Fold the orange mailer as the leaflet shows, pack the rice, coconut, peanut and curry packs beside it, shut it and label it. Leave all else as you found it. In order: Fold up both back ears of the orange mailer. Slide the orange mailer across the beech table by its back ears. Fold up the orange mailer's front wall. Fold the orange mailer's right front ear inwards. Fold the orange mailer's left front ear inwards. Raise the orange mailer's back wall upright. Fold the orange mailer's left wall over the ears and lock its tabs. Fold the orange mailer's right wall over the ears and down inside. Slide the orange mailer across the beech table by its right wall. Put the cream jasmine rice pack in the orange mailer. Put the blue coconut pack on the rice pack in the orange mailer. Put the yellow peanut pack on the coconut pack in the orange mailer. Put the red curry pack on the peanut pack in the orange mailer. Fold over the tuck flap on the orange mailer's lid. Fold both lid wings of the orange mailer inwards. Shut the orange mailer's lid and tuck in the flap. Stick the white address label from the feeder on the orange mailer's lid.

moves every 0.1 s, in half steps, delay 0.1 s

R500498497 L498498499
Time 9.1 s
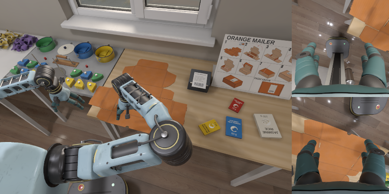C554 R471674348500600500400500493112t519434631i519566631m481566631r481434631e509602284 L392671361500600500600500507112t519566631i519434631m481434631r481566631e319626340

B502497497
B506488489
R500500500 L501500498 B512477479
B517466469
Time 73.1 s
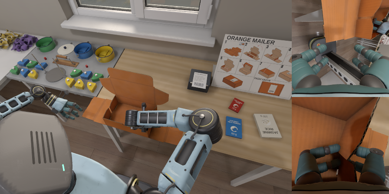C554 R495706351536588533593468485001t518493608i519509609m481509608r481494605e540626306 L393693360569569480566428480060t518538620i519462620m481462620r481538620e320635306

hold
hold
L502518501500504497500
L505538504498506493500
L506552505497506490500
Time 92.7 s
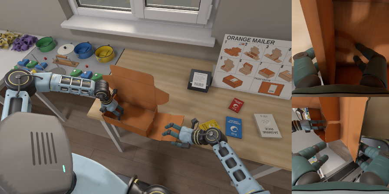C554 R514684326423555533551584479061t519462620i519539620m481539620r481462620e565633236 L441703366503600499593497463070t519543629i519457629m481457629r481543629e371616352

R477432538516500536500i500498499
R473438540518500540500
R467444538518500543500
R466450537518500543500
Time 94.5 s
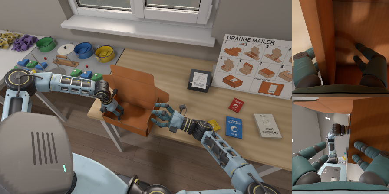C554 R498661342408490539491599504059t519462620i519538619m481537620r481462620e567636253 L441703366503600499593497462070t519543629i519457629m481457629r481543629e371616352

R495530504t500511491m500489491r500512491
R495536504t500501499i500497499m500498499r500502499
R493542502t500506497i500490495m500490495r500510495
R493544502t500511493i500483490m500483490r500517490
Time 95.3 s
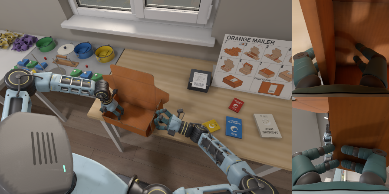C554 R496674342408493539493600503015t519480608i519512604m481512604r481487604e566640258 L441703366503600499593497463070t519543629i519457629m481457629r481543629e371616352

R493544502485500467500i500509503m500510504
R496540502484500461500t500499500i500505502m500506502e503476500
R497538500482502457500i500501500m500501500e503470500 Lr500505501
R500536500481502454500t500501500i500499500m500499500
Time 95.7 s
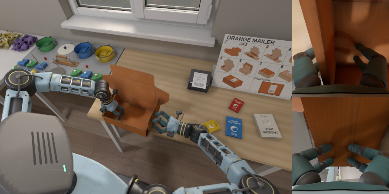C554 R495682343408513538512599495032t519476609i519524609m481525610r481477609e567637258 L441703366503600499593497462070t519543629i519457629m481457629r481543629e371616352

R499532502481500454500t500501500m500498499
R495526504483500458500t500502500i500497499m500497499r500503499 Li500499500
R487518508486500465500t500504498i500494497m500494497r500506497
R477508511490500476500i500494497 Lt500499501i500499500
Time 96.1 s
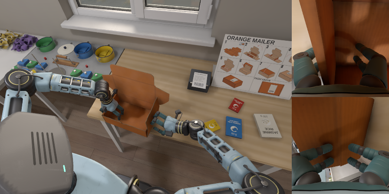C554 R495688343415539536536592485028t519478609i519523609m481523609r481478609e567632260 L441703366503600499593497462070t519543629i519457629m481457629r481543629e371616352

R473502513493500480500t500498501i500501501m500501501r500498501 Li500499500
R473500513491500481500t500496502 Li500501500
R476502510489500475500t500495503i500504502m500503502e492472534 Li500501500
R476506510486500468500t500494503r500495503e488466543
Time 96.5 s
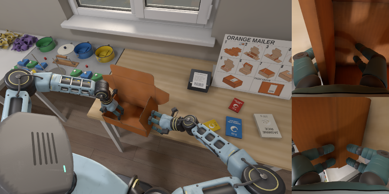C554 R493689344420549534546587481024t519481607i519521609m481521609r481481607e566629263 L441703366503600499593497462069t519542630i519457629m481457629r481542629e371616352

R477510508482498460500t500494503r500494503e486458547 Lr500507501
R482514507480498456500t500494503e482454551 Lt500501500
R489516505481500454500r500494504e477454552 Lt500501500r500507501
R493516502481500454500t500499501e477462552
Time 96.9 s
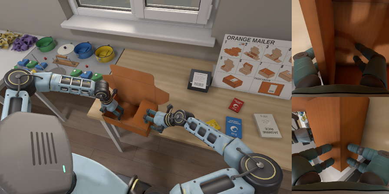C554 R490690345432567528562574474031t519475610i519523609m481523609r481477608e564623270 L441703366503600499593497463070t519543630i519457629m481457629r481543629e371616352

R497514500481500454500e473468554
R499514502481500454500t500501500e470476558 Lt500499500
R499516502481502454500r500501501e465478561
R499518502481502454500t500502500r500501500e456470567 Lr500505501
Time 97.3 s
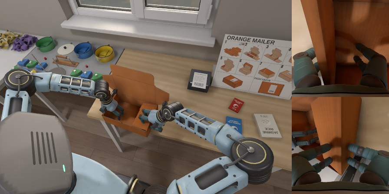C554 R490693345454587519580550467032t519474610i519523609m481523609r481474611e559616281 L441703366503600499593497463070t519544629i519457629m481457629r481544629e371616352

R497520500481500454500r500502500e448466571 Li500499500
R498522499481500454500t500502500
R500528500480500456500t500502499r500502499
R501532498482500460500r500502499 Lt500498500
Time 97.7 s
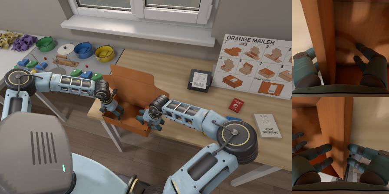C554 R490695345475596511589527462031t519476610i519523609m481523609r481475610e553612290 L441703366503600499593497463070t519544629i519457629m481457629r481544629e371616352

R502538497485500467500 L500518497
R505546496489500475500r500502499
R505542496495500484500
R505528496499500494500 Lr500504501
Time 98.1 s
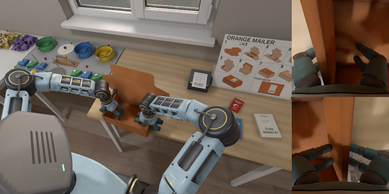C554 R491702345497600501592503461029t519477609i519523609m481523609r481477609e542610301 L441703366503600499593497462070t519544629i519457629m481457629r481543629e371616352

R507512498504500501500
R507502498506500505500 Lt500497501
R508500499507498508500e526514482
R508500499509498509500
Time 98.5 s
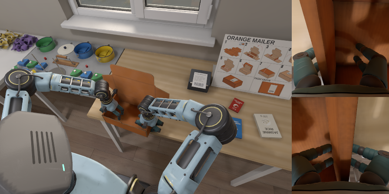C554 R491704345498600503592503461030t519477609i519523609m481523609r481477609e543611300 L441703366503600499593497462070t519544629i519457629m481457629r481543629e371616352

R508500499507500510500e532522476
R507498498508500513500t500502500
R506496499507500518500
R504494501509500519500
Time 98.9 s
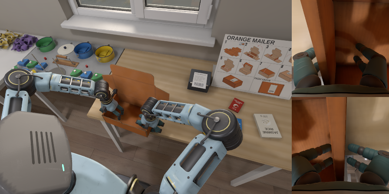C554 R492704344491599508592511462030t519476610i519523609m481523609r481476610e549614296 L441703366503600499593497462071t519544629i519457629m481457629r481543629e371616352

R503492500509500519500t500503499r500503499
R503492500509498519500
R503496500505498511500t500503498
R504504501498500496500r500503499 Lm500500501r500504502
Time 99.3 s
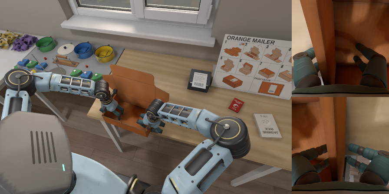C554 R492703345481597513590522463030t519477610i519523609m481523609r481476610e553616291 L441703366503600499593497462070t519543629i519457629m481457629r481543629e371616352

R506510499491502481500 Lt500497500
R507514500487502473500r500503498
R509518501487502471500 Lr500504501
R510522500489500475500t500502499r500503499
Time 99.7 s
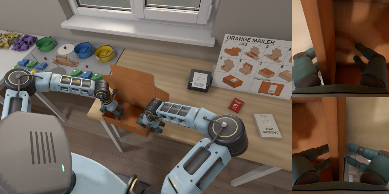C554 R492704345491599508592512462029t519477608i519523609m481523609r481477608e548614297 L441703366503600499593497462069t519542629i519457629m481457630r481544630e372616352

R510522500491500481500
R511524498 Lm500499500
R511524498496502495500t500501501r500502502 Lt500499500r500502501
R511520495
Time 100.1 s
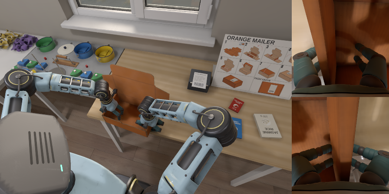C554 R493706345501600504592501462028t519478607i519523609m481523609r481478607e544614301 L441703366503600499593497463070t519543629i519457629m481457630r481546630e372616352

hold
Rt500501502r500502502 Lr500498501
Lr500497501
Rt500500502r500501502 Lt500496501r500496501
Lr500495501
R504508498 Lm500501500
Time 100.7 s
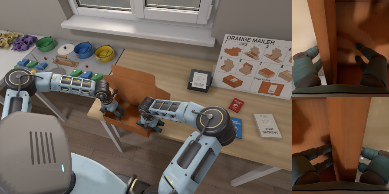C554 R493706345501600504592500461029t519477609i519523609m481523609r481477609e544614301 L441703366503600499593497462071t519544629i519457629m481456629r481547629e372616352

R501502498 Lr500494501
R498498499498498499500 Lr500493501
R496496499r500501501
R496492499 Lt500496500m500502500r500492501
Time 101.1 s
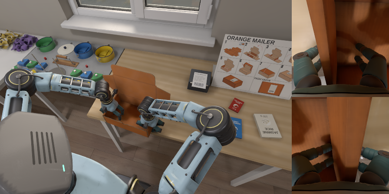C554 R493706345502600503592500461029t519477610i519523609m481523609r481477610e543614301 L441703366503600499593497462070t519543629i519457629m481456629r481546629e371616352

R493490500500498503500t500501499i500495500m500495500r500502500
R496492499502498504500r500501499 Lm500503500r500492500
R501494498502498507500i500495500m500497500 Lr500492501
R503496500504498508500t500506497i500493495m500492495r500510494 Lm500503500r500492501
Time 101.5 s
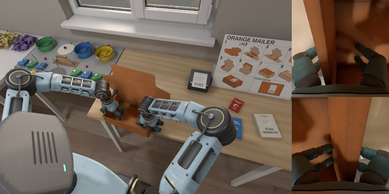C554 R492705345500600504593502462026t519478609i519520610m481520610r481477610e544614300 L441703365503600499593497462069t519542629i519457629m481456629r481545629e372616352

R504496498503500510500t500511493i500486489m500486489r500518488 Lt500498501m500503500r500492501
R504498498503500510500t500514490i500481484m500481484r500522483 Lt500499501r500491501
R504496498503500510500i500483486m500483486r500519485
R501494498505498511500t500508494i500486489m500486489r500515489 Lm500501500
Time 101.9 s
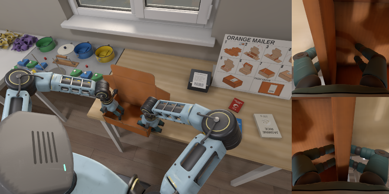C554 R494705345494600506592508462009t519487606i519512605m481512605r481489604e548615297 L441703365503600499593497462068t519541629i519457629m481458629r481544629e371616352

R497490500507498515500t500507495i500488492m500488492r500512492 Lm500499500r500491501
R496490502508498516500t500508495i500488493m500488493r500513493e520500475 Lt500501501
R496488502507498518500r500513492e522500474 Lt500502501
R496488502507498518500i500488492m500488492r500514490e522504474 Lm500499500r500491501
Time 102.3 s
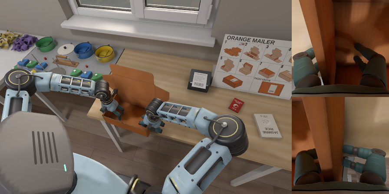C554 R493704345487599510592516463004t519490606i519510605m481510604r481490605e550616294 L441703365504600499593496462068t519541629i519457629m481458629r481543629e371616352

R497490500507498515500t500507494i500488490m500487490r500514488e520508475 Lt500503501
R499496502502500501500r500514487
R500504503495500486500
R500508503490500476500r500515486 Lt500504501
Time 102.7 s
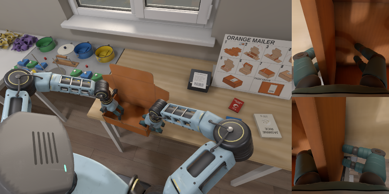C554 R493704345483598511591520463004t519489607i519510605m481510605r481490606e552616292 L441703366504600499593496463068t519541629i519457629m481458629r481544629e371616352

R503510502488500472500
R503510502490500473500
R503510502492500477500r500514487 Lt500504500r500489500
R502512501495500484500t500506495
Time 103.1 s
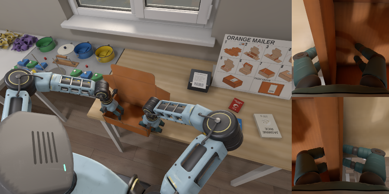C554 R494706345497600505593504462003t519490605i519510605m481510605r481491605e546614299 L441703366504600500593497463069t518542630i519457629m481458629r481544629e371616352

R502516501r500513489 Lt500504500
R502516501t500506496 Lt501505500m500499500
Lr500488500
hold
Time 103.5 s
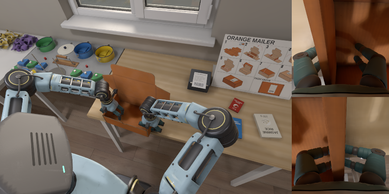C554 R494706345501600504593501462003t519490605i519509605m481509605r481491604e544614300 L441703366503600500593497463070t519543629i519457629m481457629r481544629e371616352

Rt500506495i500488491m500488491r500512492 Lt500505500
hold
hold
R502512501 L494492501t500502501r500490501
R502510501 L494468501m500500501
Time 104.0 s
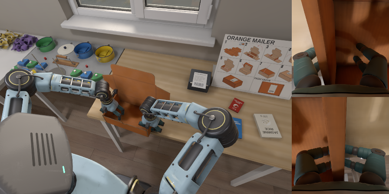C554 R494706345501600504593501462003t519490605i519509605m481509605r481491604e545614300 L441703365503600499593497463073t519546629i519457629m481457629r481541629e372616352

R502508501 L496442502t499500500
R500506500 L500426500t499497499r500503500
R500504500 L500424500r500508499
R500502500 L500424500t500498500r500509500
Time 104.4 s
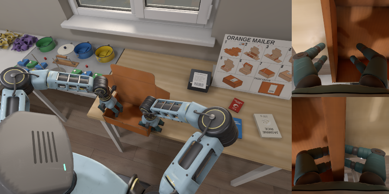C554 R494706345501600503593501462003t519490605i519509605m481510605r481491604e545614300 L441692366501600500593500463071t518544629i519457629m481457630r481537630e370611350

R498500499 L499424502m500500499e492466487
R500498503 L494424498500504500500r500503500
R508498523501498498500 L476422492503516492500
R513498549 L452420485507532483500
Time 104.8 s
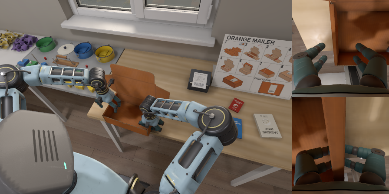C554 R494706346501600503593500463003t519490605i519509605m481510606r481491605e544614300 L440681366501600501592499461071t518544629i519457629m481457629r481543630e368607349

R519498569501496498500 L430418481512546474500
R518498577 L419418478514554471500
R521500580501496498500 L410428474515556469500
R521500580503496500500 L404438469514558471500
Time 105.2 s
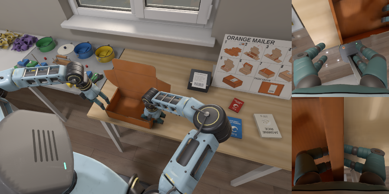C554 R498705359501600503594500465003t519490605i519509605m481510606r481491605e541617304 L427665363519598506575489435071t518543629i519457629m481457629r481543629e344610336

R522500578503496500500t500507495m500487489r500512490 L398448467514558471500
R522500578503496500500 L396452466514558471500
R523500581503496500500 L394454465514556471500
R524500579503496500500 L399458466513554472500
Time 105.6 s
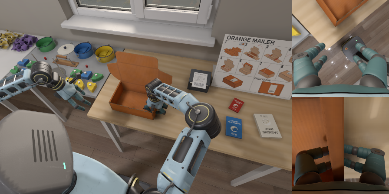C554 R502706373501600503595500468003t519490605i519509605m481510606r481491605e536622309 L410656358539592505547485413071t518543629i519457629m481457629r481543629e325625317

R522500575503496500500 L429472475509538481500
R519500569503496500500 L463486486504522491500
R515500551
R510500530503498500500
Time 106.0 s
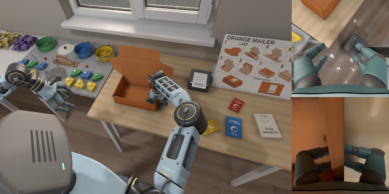C554 R504706384501600502595500470003t519490605i519509605m481510606r481491605e530626313 L401652355547588502531486406071t518543629i519457629m481457629r481543629e321632308

R506500512
hold
hold
hold
hold
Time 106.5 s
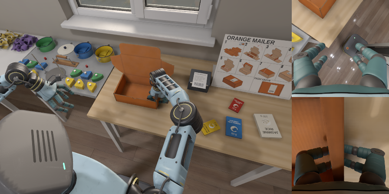C554 R505706387501600503596500470003t519490605i519509605m481510606r481491605e527629315 L401653355547588502530486406071t518543629i519457629m481457629r481543629e321632308

hold
Rt500504498i500494496m500493495r500507496 L471486489504516491500
Rt500500499i500500499m500500501r500500501 L441474479509532481500e492544457
Rt500498500i500502500m500502500r500498500 L418464473512544474500e492556447
Rt500496500i500504500m500504500r500496500 L412462471512548474500e496552455
